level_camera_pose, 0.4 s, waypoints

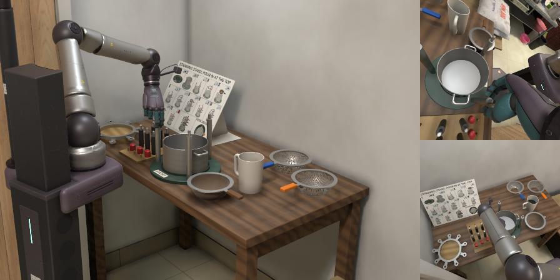R -187 761 2125, -5 97 25, 21 26 -94, 21, tips 14 28 125, 24 63 125, 6 65 126, -10 42 56, -22 41 51. Base. Camera 937, 0 36 93, 100 -1 0
R453690781495597525521526406021t500500500i500500500m500500500r500500500l500500500 B500500500

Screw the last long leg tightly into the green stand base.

R453690781493597525530526408022i500502500m500501500r500499506l500499507
